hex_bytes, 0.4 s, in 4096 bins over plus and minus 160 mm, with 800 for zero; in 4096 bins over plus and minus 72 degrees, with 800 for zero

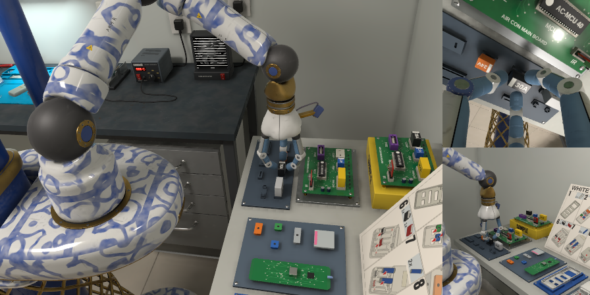R 80 593 725, 0 100 0, -22 0 -98, 26, tips 0 -21 147, 18 10 147, -18 10 147. Base. Camera 629, -7 59 80, 99 11 0

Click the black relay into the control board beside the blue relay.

7F87FA841800800800D0D800800800800800800800800800800800800
